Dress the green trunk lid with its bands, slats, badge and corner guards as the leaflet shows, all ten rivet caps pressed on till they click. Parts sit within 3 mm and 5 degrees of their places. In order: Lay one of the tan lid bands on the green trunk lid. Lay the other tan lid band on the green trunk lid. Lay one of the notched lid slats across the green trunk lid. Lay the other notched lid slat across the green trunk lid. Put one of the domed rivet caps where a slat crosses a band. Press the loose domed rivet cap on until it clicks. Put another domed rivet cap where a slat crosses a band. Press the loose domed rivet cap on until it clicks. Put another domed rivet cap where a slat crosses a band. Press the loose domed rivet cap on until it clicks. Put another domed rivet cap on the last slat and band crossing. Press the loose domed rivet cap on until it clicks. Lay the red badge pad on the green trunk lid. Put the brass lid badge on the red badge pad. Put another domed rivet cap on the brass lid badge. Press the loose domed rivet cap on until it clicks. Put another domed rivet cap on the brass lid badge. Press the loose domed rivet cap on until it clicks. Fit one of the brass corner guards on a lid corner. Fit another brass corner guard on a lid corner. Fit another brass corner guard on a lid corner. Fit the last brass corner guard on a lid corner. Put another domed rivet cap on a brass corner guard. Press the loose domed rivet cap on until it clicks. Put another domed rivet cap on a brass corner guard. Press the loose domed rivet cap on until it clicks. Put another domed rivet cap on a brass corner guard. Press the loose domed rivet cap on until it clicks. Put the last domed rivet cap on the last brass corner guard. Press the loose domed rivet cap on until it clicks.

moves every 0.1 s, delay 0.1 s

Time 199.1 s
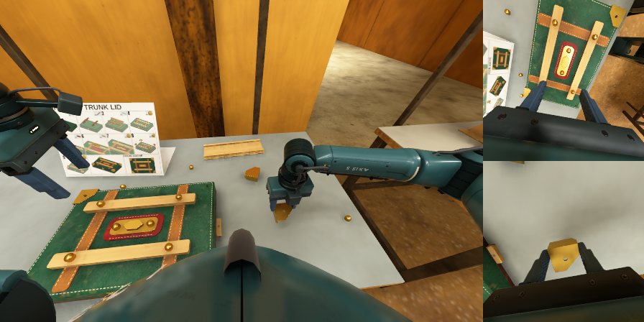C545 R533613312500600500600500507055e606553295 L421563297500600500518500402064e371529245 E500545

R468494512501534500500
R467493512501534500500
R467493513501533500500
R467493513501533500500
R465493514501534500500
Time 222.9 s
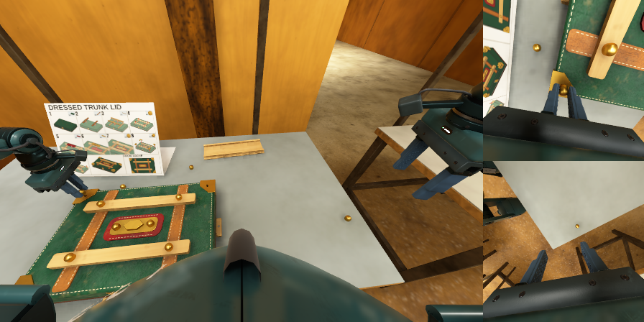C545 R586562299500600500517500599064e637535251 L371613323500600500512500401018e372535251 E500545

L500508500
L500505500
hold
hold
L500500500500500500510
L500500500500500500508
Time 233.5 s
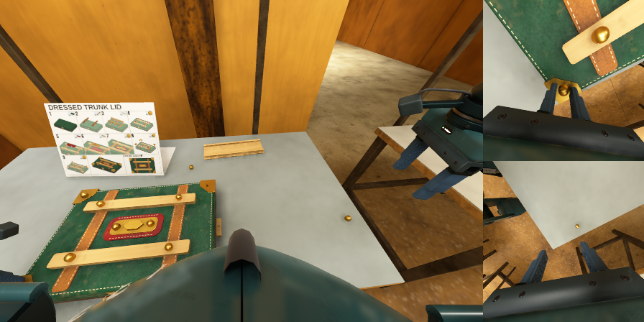C545 R586562299500600500517500599064e637535251 L378616261500600500578500438025e387553186 E500545

L499492499
L499494499500500500475
L500496500
L500498500
hold
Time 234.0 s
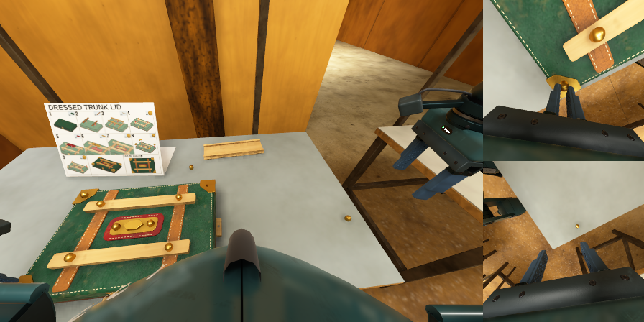C545 R586562299500600500517500599064e637535251 L377613260500600500578500438008e387552186 E500545

L500501500
L500505500
L500508500
L500510500e500503502
L500513500e500504502
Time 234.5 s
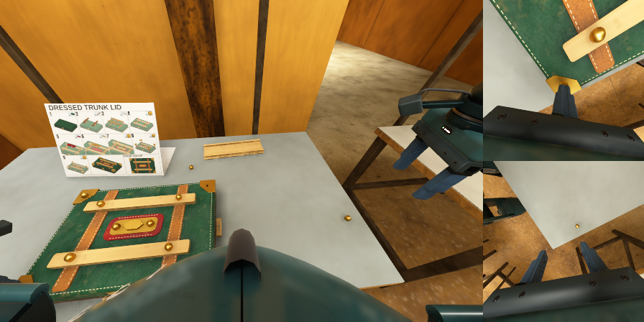C545 R586563299500600500517500599064e637535251 L377613261499600500578501438000e387552186 E500545

Le500503501
hold
hold
hold
L500505501
L501497503500500500500
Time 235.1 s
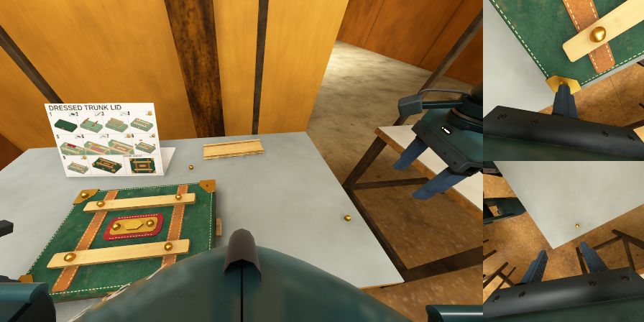C545 R586563299500600500517500599064e637535251 L377613261499600500578501438000e386553186 E500545

L507484512e494500509
L515472524501500500535e486498521
L523475538e477496536
L529486548e471491551
L532496553e471486561
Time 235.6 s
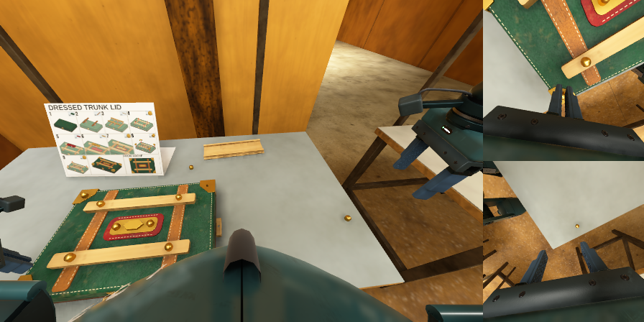C545 R586562299500600500517500599064e637535251 L384605272499600501578501438012e381552194 E500545

L533501553e475480565
L532504552e482476567
L532506553e489474571
L532506553
L533507553
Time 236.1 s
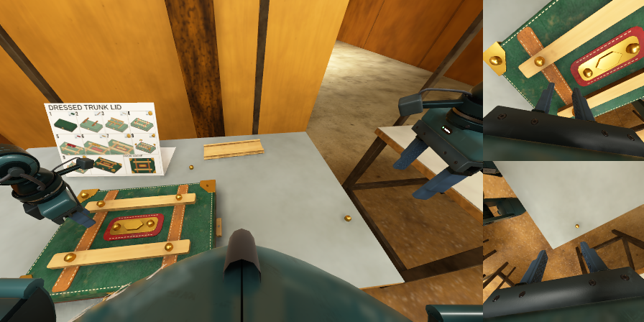C545 R586562299500600500517500599064e637535251 L399605297499600500578501438035e370541229 E500545

L533506553
L533506553
L533506553e524485562
L532506552500500499500e529490558
L532506553e533494554
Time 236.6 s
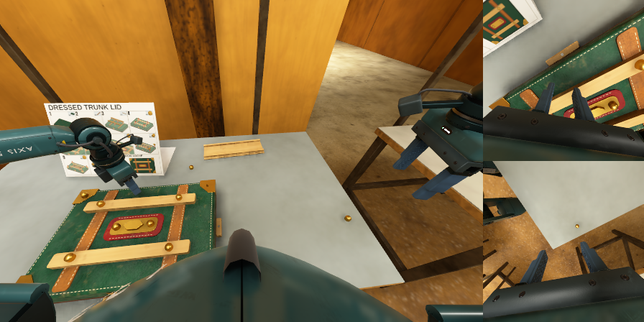C545 R586562299500600500517500599064e637535251 L416609324499600500579501438035e377531265 E500545

L533507553e537501551
L532507552501501499500e540504547
L532508552
L532512552
L531516550
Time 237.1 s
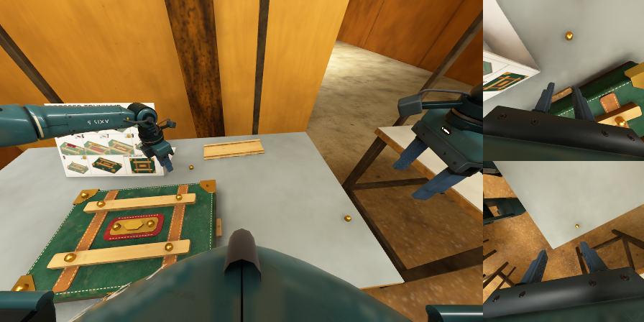C545 R586563299500600500517500599064e637535251 L434613354500600499578500438035e396531291 E500545

L525522541
L517525531
L510523519
L503517510
L500510504
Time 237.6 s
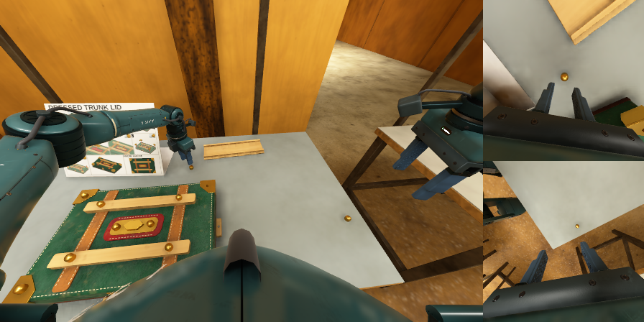C545 R586563299500600500517500599064e637535251 L445624371500600500578500438035e419542305 E500545

L499505501
hold
L499501500500499500500
hold
hold
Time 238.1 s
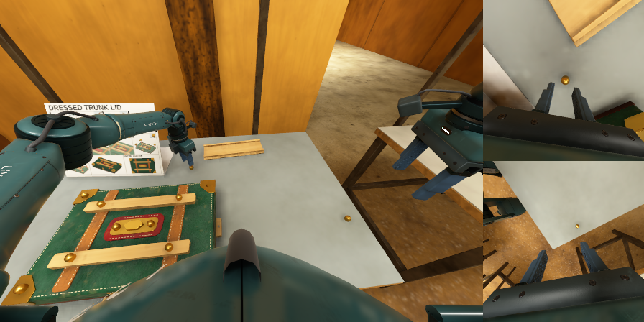C545 R586563299500600500517500599064e637535251 L445626372500600500579500438035e421544305 E500545

hold
L502505501
L504510502
L504517501
L502520501
L501517501
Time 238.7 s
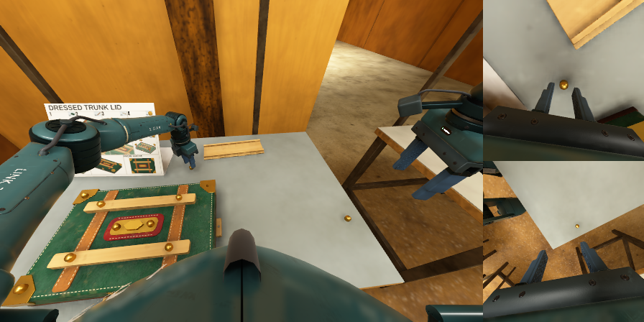C545 R586563299500600500517500599064e637535251 L446631372500600500579500438035e423547306 E500545

L500512500
L500505500
hold
hold
L500500500500500500465
hold
